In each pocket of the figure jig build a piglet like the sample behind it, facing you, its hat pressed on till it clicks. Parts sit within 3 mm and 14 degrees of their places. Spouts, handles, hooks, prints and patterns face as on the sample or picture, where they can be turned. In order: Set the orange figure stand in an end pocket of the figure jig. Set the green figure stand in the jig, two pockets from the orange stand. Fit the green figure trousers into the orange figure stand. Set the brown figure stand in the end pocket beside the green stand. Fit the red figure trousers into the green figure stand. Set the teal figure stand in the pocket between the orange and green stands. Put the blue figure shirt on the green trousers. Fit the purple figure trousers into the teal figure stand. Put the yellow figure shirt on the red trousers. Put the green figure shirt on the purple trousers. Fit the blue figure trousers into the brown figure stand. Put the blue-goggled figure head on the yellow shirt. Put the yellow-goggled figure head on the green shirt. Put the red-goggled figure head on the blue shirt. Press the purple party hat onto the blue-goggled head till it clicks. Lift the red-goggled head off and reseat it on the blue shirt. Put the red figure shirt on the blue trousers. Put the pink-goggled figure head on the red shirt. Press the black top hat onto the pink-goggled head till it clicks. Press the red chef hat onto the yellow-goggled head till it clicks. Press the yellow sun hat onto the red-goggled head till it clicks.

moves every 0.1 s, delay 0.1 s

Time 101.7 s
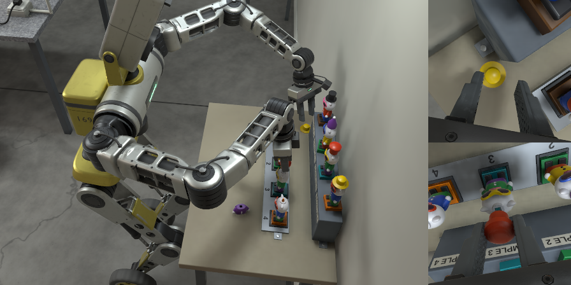C549 R555743437520598497512500599031e498691383 L584765505520594473421499439037e518695563

hold
L500500500
hold
R500501500 L500501500
R500504500 L500507500
R500507500e499499499 L500514500
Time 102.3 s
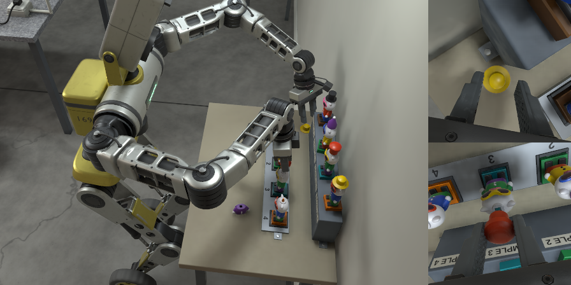C549 R555744437520598497512500599031e498691383 L585767505521594473421500439037e518696562

R500508500 L500519500
R500508500 L500519500
R500508500 L500516500
R500507500 L500511500
R500506500 L500506500
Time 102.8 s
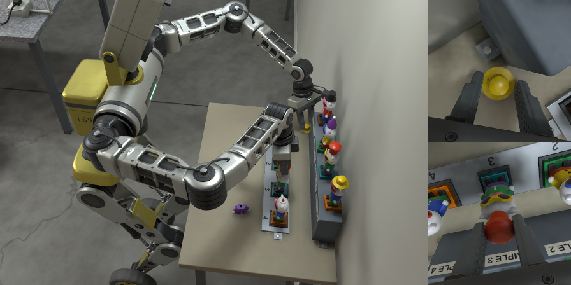C549 R555747437520598497512500599031e498692383 L585775505521594473421500439037e519700561

R500507500 L501502500500500500463
R499508500 L501500500
R499510499
hold
hold
hold
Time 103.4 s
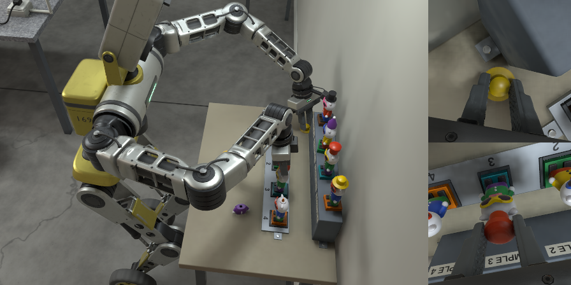C549 R554748437520598497512500599031e498692383 L585776505521594473421500439023e519700561

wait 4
R500506500
R500503500
R500500500
R500498500
R500497500
hold
hold
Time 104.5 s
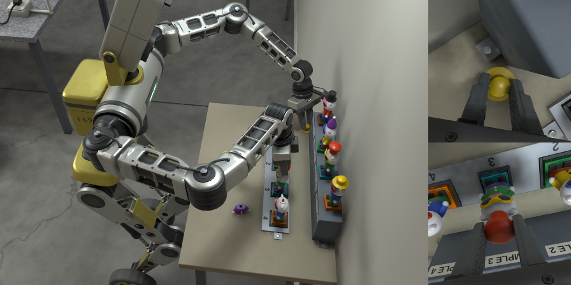C549 R554747437520598497512500599031e498692383 L585776505521594473421500439023e519700561

hold
R500502500 L500494500
R500503500 L500486500
R500503500 L500473500e498484502
R500501500501500500515 L499462499
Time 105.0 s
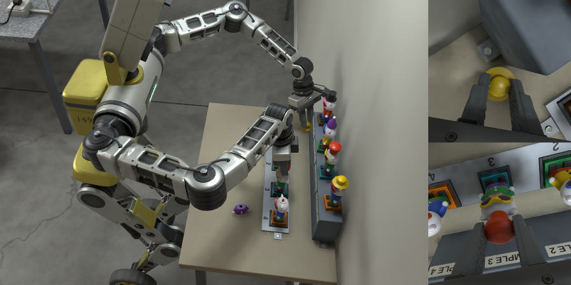C549 R555748437520598497512500599031e498692383 L585770505521594473421500439023e519697562

L496454497
R500499500500500500500 L492451494
R500494500 L486450490
R499487500 L481452487e492474503
R498478498500499500500 L479454484
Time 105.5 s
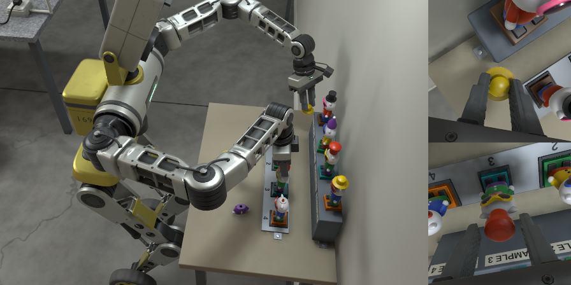C549 R554745437520598498512500599046e498691383 L580744501521594473421500439023e515685565

R497472495500496500500 L478456483
R491477487500490501500 L477462481
R484486477500483502500 L476470479
R477493467500475502500 L472484473e497484493
R472498461500469503500 L467497468e499486490
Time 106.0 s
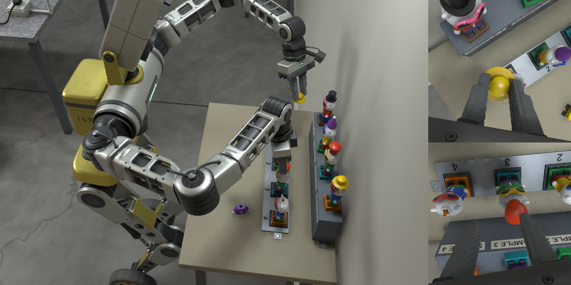C549 R548735428518598502487500599046e490688373 L566726490521594473421500439023e512675563

R470501458499467503500 L465506463e503490485
R470501458499467503500 L467509460e506492480
R470501458498467503500 L470509457e508492473
R469501457498466503500 L472509455e508491467
R469501457498466503500 L476510453e509493462
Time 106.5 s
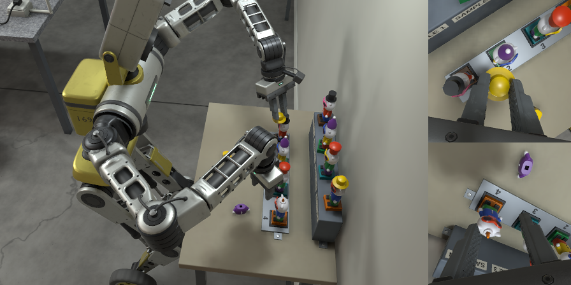C549 R532736405509599508432500573046e471693355 L549730468521594473421500439023e515669550

R469501457497466502500 L481511452e509496457
R470501457497466502500 L487511450e508500453
R469501457497466502500 L492510448e506503450
R469501457497466501500 L497509447e504507449
R470501457496465500500 L501510448e502512449
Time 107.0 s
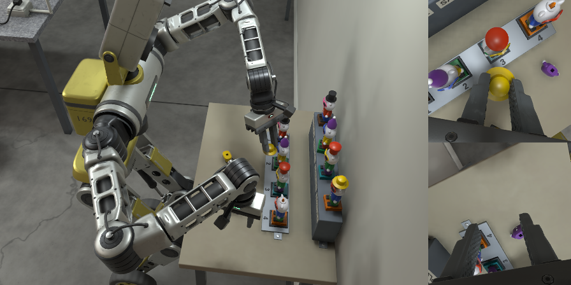C549 R515736381502600507402500519046e451697347 L543735440521594474421500439023e519670525

R470501456496465500500 L507511449e499516449
R470501457497466500500 L512511450
R472501461497469500500 L515511455
R476501466497473500500 L516511462
R483500476498481500500 L513509473
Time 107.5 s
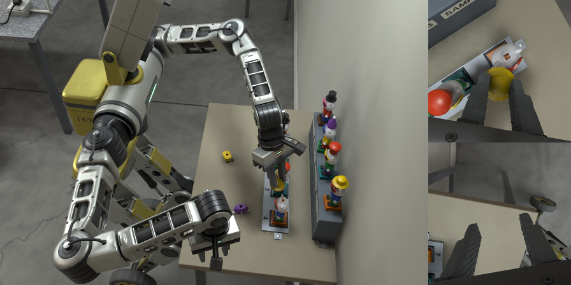C549 R500737360500600501408501462046e431700345 L549742415520594473421500439023e517681499

R490500485499488500500 L509506484
R496500494499494500500 L506502494
R499500498
L501500500
hold
hold
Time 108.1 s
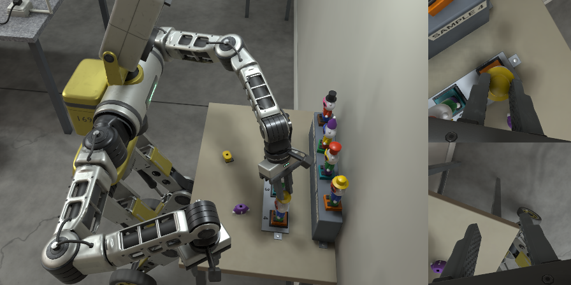C549 R497737356500600500412500452046e428701345 L551743411521594473421500439023e515685493

L500503500
L500506500
L500508500
L500508500
L500508501
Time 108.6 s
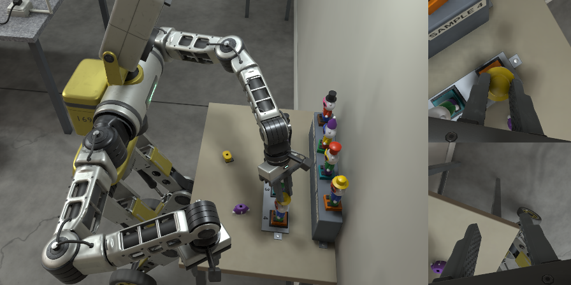C549 R497737356500600500412500452046e428701345 L551746411521594473421500439023e516686493

L500507500
L500506500
L500507500
R500501500 L500508500
L500510500
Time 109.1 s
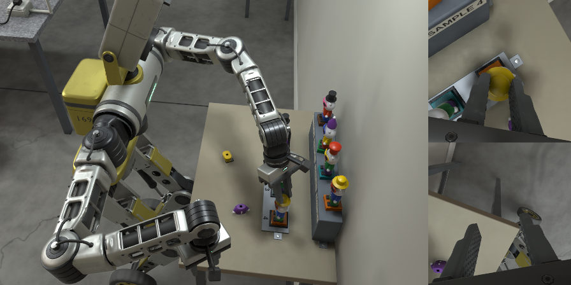C549 R497737356500600500412500452046e428701345 L551748411521594473421500439023e516687494

hold
hold
hold
L500506500e499500497
L500503500e499499497
L500500499e498498498
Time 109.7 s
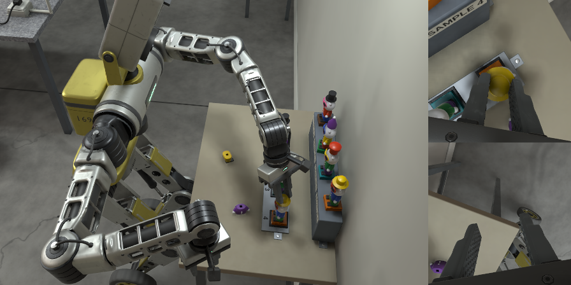C549 R497737356500600500412500452046e428701345 L551748411521594473421500439023e516687493

L500498500
L500497500
hold
hold
hold
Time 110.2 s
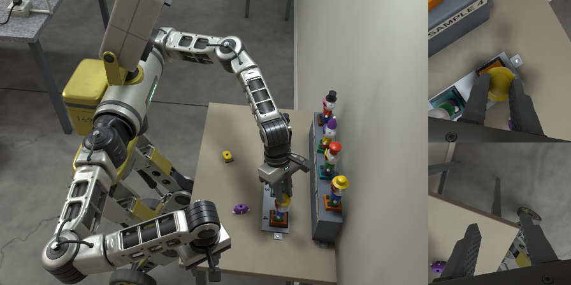C549 R497737356500600500412500452046e428701345 L551747411521594473421500439023e515686493

L499502500
L499503500
L500503500
L501502500500499500512
L500501500
L500499500
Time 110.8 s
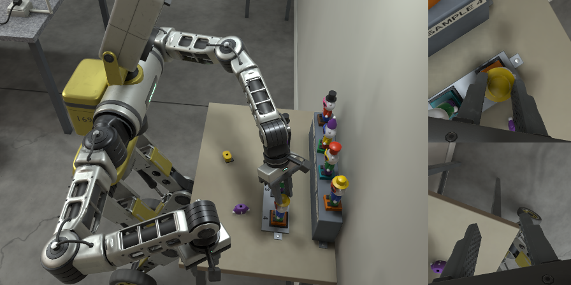C549 R497737356500600500412500452046e428701345 L551748411521594473421500438035e515686493

L497495502
L492492504
L485484508
L478477511500500500540
L472471513500500500540
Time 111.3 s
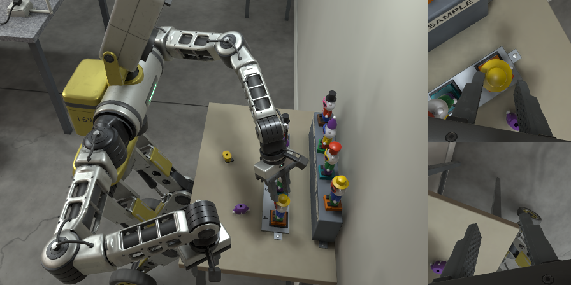C549 R497737356500600500412500452046e428701345 L546743413521594473421500438035e516680498

L469468515500500500540
L471469514500500501522e494471517
L475474512
L482482509
L489489506
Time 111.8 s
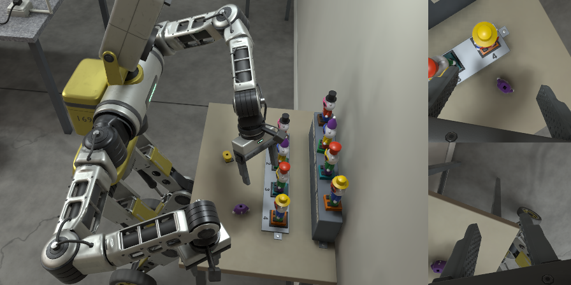C549 R497737356500600500412500452046e428701345 L532727420521594473421500438090e514667507

L495495502
hold
hold
hold
hold
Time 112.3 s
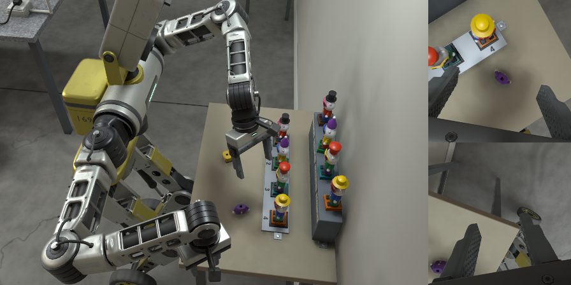C549 R497737356500600500412500452046e428701345 L530725421521594473421500438090e513666508

hold
hold
hold
hold
hold
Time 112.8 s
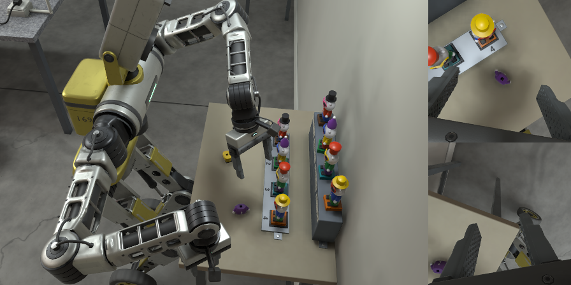C549 R497737356500600500412500452046e428701345 L530726421521594473421500438090e513666507

done
